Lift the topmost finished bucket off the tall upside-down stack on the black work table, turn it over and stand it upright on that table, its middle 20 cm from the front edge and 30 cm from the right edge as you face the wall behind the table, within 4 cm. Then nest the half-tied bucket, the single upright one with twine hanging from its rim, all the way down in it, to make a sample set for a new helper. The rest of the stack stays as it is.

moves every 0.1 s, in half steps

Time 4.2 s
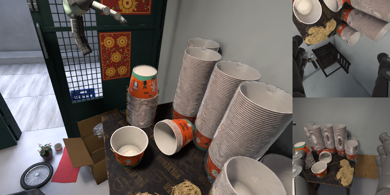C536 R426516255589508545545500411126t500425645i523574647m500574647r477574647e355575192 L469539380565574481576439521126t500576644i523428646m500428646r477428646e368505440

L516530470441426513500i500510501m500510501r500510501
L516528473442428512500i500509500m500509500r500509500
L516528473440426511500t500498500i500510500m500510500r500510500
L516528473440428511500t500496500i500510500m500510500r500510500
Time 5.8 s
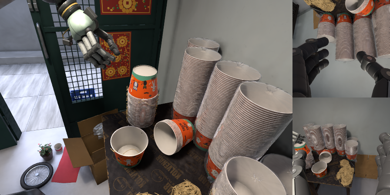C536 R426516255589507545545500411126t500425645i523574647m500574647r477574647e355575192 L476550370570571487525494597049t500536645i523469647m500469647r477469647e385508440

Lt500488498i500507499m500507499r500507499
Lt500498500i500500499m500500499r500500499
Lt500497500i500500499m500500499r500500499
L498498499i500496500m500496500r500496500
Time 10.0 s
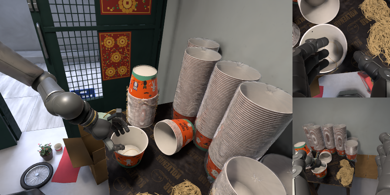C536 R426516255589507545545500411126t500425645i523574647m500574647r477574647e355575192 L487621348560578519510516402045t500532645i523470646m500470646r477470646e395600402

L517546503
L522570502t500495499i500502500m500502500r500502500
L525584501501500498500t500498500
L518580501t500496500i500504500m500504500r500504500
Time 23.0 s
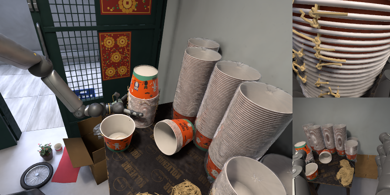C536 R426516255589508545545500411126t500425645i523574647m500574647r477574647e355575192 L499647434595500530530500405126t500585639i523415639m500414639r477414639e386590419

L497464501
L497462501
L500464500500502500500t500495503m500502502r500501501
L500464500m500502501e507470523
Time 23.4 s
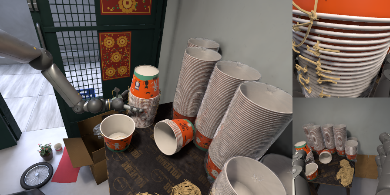C536 R426516255589507545545500411126t500425645i523574647m500574647r477574647e355575192 L499640433596500529529500404126t500584640i523415640m500415640r477415640e385584424

L498466499t500496502e506472520
L498466499r500502501e506474517
L499466502t500497502i500501501e504474516
L499466502e504474516
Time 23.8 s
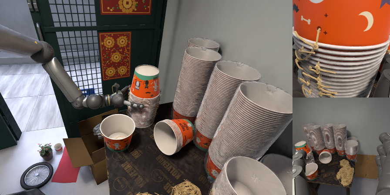C536 R426516255589508545545500411126t500425645i523574647m500574647r477574647e355575192 L499634434596500529529500404126t500582641i523416640m500416640r477415640e386577428

L497466501e507474516
L497470501t500496502i500501501m500503502r500502501
L498480499i500502501
Lm500503502
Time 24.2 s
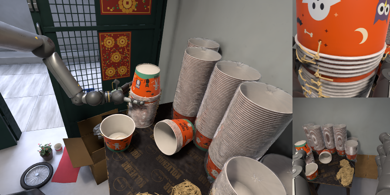C536 R426516255589507545545500411126t500425645i523574647m500574647r477574647e355575192 L499629434596500529529500404126t500581642i523417641m500416641r477416640e387572432

Lr500502501
hold
L497498501
L498502499
L499506497
L498510496
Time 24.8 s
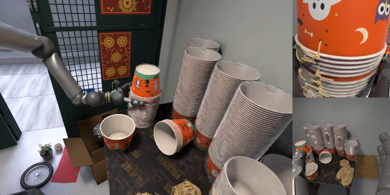C536 R426516255589507545545500411126t500425645i523574647m500574647r477574647e355575192 L499630433596500529529500404126t500581642i523418641m500417641r477416641e387573431

L499510497m500503501
L499504497t500499501i500499500m500502501r500501501
L499500497t500503498i500498499m500500499r500499500
Lt500505497i500498499m500499499
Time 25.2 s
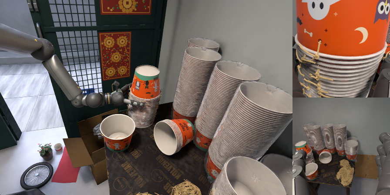C536 R426516255589507545545500411126t500425645i523574647m500574647r477574647e355575192 L499631433596500529529500404126t500582641i523417641m500416641r477415640e386575430

Lt500505497m500499499
Lt500504497i500499499
Lt500502499r500501500
Lt500504497i500497497m500497498r500498497
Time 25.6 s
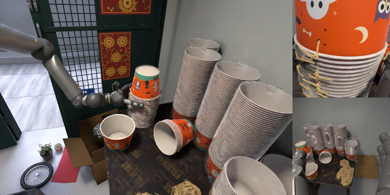C536 R426516255589507545545500411126t500425645i523574647m500574647r477574647e355575192 L499631433596500529529500404126t500587638i523415640m500415640r477414640e386575430

hold
Li500497498r500497497
Lr500498499
hold
Lr500500501
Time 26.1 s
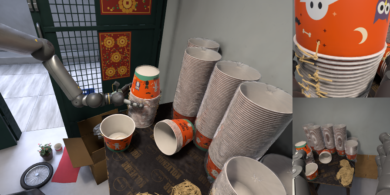C536 R426516255589508545545500411126t500425645i523574647m500574647r477574647e355575192 L499631433596500529529500404126t500589636i523412638m500412638r477411637e386575430

hold
hold
L499500495
L500500493
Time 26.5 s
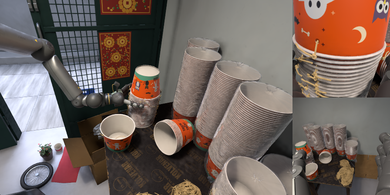C536 R426516255589508545545500411126t500425645i523574647m500574647r477574647e355575192 L499632432596500529529500404126t500590636i523412638m500412638r477412638e386575430

L499490495
L499478497
L498474499
L497474498
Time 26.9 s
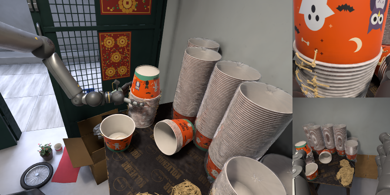C536 R426516255589507545545500411126t500425645i523574647m500574647r477574647e355575192 L500628432596500529529500404126t500590636i523412638m500412638r477411638e387573431

L498472499r500501500
L497474501
L500474500e511476509
L503476502e514478508
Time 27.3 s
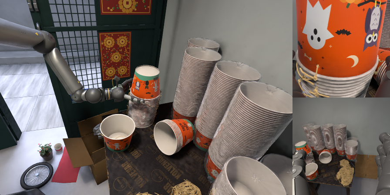C536 R426516255589507545545500411126t500425645i523574647m500574647r477574647e355575192 L500623432596500529529500404126t500590636i523412638m500412638r477412637e388568434

L505478503
L504480505
L506482506
L504486505
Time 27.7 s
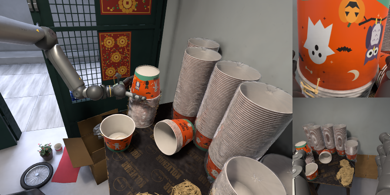C536 R426516255589507545545500411126t500425645i523574647m500574647r477574647e355575192 L502619433596500529529500404126t500590636i523412638m500412638r477412637e390564435

L502490501
L498494499
hold
hold
L500494500499500497500t500498501i500501501m500502501
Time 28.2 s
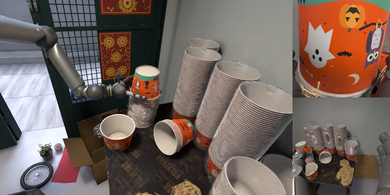C536 R426516255589507545545500411126t500425645i523574647m500574647r477574647e355575192 L502618433596500529529500404126t500590636i523412638m500412638r477412637e390563435

L500492500501500494500i500501500m500501500r500499500
L499490502501500494500t500495503i500502501m500502501r500501501
L501490503501500494500t500493505i500503502m500503502r500503502
L502490501501500494500t500493504i500503502m500503502r500504502
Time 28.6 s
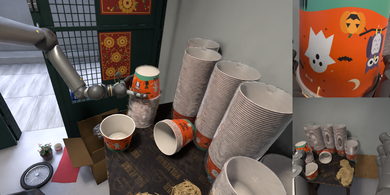C536 R426516255589508545545500411126t500425645i523574647m500574647r477574647e355575192 L503617434596495529529500404126t500585639i523414639m500415639r477413638e390565434

L500492500500500496500t500502499i500499500m500499500r500501501
Li500499500m500499500r500500501e493510496
L497494501501500498500
hold
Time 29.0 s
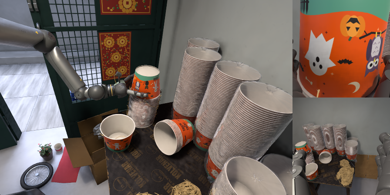C536 R426516255589507545545500411126t500425645i523574647m500574647r477574647e355575192 L503616434595494529529499404126t500587638i523413639m500414639r477413639e389567434

Lt500498501i500502501m500502501r500504502
Lt500494504i500506504m500505504r500507504
L498498499t500490506i500509506m500508506r500510506
Lt500488506i500511506m500511506r500504502
Lt500490504i500512505m500512505r500500499
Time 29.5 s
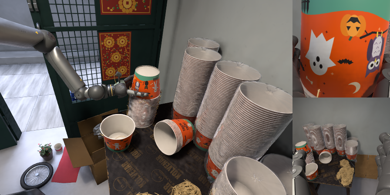C536 R426516255589507545545500411126t500425645i523574647m500574647r477574647e355575192 L503616434595494529529500404126t500581642i523421644m500420644r477417642e389567434

Lt500502499i500512502m500507502
Li500504501m500502501r500501501
Lt500498501i500497499m500503501r500503502
Lt500492504i500497500m500503502r500505503
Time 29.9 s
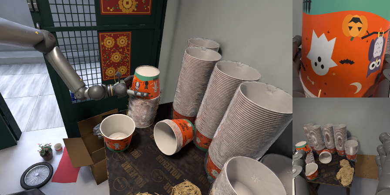C536 R426516255589507545545500411126t500425645i523574647m500574647r477574647e355575192 L503616434595494529529499404126t500583641i523426645m500422645r477418642e389567434

Lt500489505i500502502m500504502r500505503
Lt500491504r500505502
Lt500490504i500506502m500508503r500507503
Li500505502r500508503
hold
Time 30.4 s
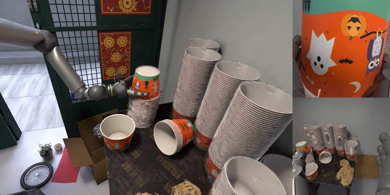C536 R426516255589507545545500411126t500425645i523574647m500574647r477574647e355575192 L503616434595494529529500404126t500580642i523426646m500423645r477419643e389567434

Li500503501
L498494499
L498482499
L498466499e497476512
L498456499e490478513
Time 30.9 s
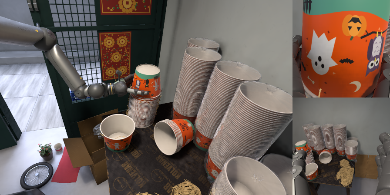C536 R426516255589507545545500411126t500425645i523574647m500574647r477574647e355575192 L503613434595494529529499404126t500580642i523427646m500424645r477420643e388564435

L497454498e484482511
L497456498e479482511
L498456499t500493503i500503501m500506502r500506503e476488509
L500458500e473494507
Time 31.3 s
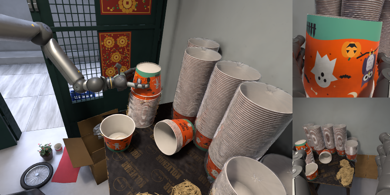C536 R426516255589507545545500411126t500425645i523574647m500574647r477574647e355575192 L503605434595494529529499404126t500575644i523429647m500427647r477423644e384560438

L497462501t500491504i500507501m500508501r500508504e472500504
L497474501e482500503
hold
L498496499
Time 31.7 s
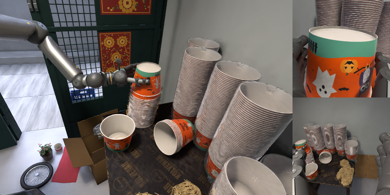C536 R426516255589507545545500411126t500425645i523574647m500574647r477574647e355575192 L503599434595494529529500404121t500571647i523435648m500432647r477428647e380559439

Lr500503501
Li500502500
L497502498m500504501
L497508498e492520493
L497512498t500495501i500502501e486530489
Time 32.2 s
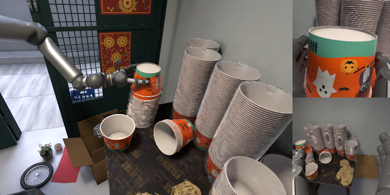C536 R426516255589508545545500411126t500425645i523574647m500574647r477574647e355575192 L503600434595494529529499404121t500571647i523435648m500432647r477428647e379561438

L494514499i500503501e487528490
L496514500r500502501e489524491
L496512500502500501500t500496502m500503501e489524491
L497506498t500498501i500501500m500501500r500501500
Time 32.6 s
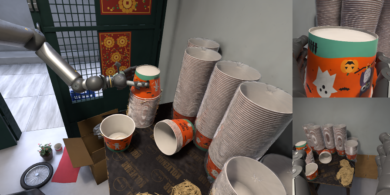C536 R426516255589507545545500411126t500425645i523574647m500574647r477574647e355575192 L502603434595494529529500404123t500572646i523435648m500432647r477427647e376566436

L498502499500500500500t500499501i500499500m500499500r500501500
Lt500499501r500499500
Lt500499500i500499500r500499500
Lt500499500i500499500m500499500r500499500
Lt500502499i500497501m500497501r500498499
Lt500507496i500491498m500492498r500495497
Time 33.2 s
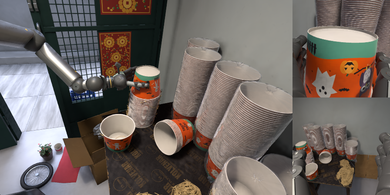C536 R426516255589508545545500411126t500425645i523574647m500574647r477574647e355575192 L502604434595494529529500404126t500574646i523431648m500427647r477424646e376567436

Lt500509495i500490497
Lt500506497r500497498
Lt500503499r500499500
hold
Li500499499
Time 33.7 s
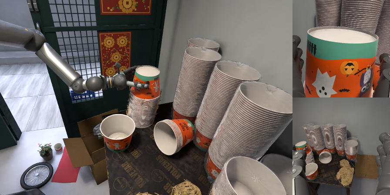C536 R426516255589507545545500411126t500425645i523574647m500574647r477574647e355575192 L502603434595494529529500404126t500581642i523422645m500422644r477421644e376567436

Li500499499r500501500
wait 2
L494498499i500499500
L476506493t500503497i500496497m500496497r500496497e478516494
L458518489500502500500t500507495i500492495m500492495r500492495e453528488
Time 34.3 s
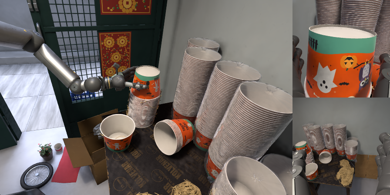C536 R426516255589508545545500411126t500425645i523574647m500574647r477574647e355575192 L499605433595494529529500404126t500581642i523420643m500420643r477420643e373568435

L443532494499510502500t500510493i500490493m500489493r500489493e436522487
L437540500499518506500t500512491i500488492m500488492r500488492e425510490
L441546509499526509500t500511492i500490493m500490493r500490493e429496494
L453542516499530509500e444488499
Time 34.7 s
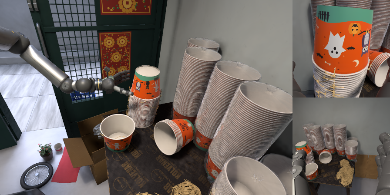C536 R426516255589507545545500411126t500425645i523574647m500574647r477574647e355575192 L487615433599499514514500401126t500593633i523408635m500408635r477407635e358571433

L466534517499526509500e462490498
L477524512500520507500e474496496
L487510506
L495500501500504500500
